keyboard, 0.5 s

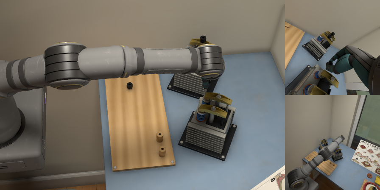R 177 900 799, 0 100 0, 38 0 92, 5, tips 13 28 105, 13 52 105, 6 38 53. Base. Camera 1071, 0 77 64, 100 0 0

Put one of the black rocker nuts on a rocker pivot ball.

> d23 r12 s26 e1 x5
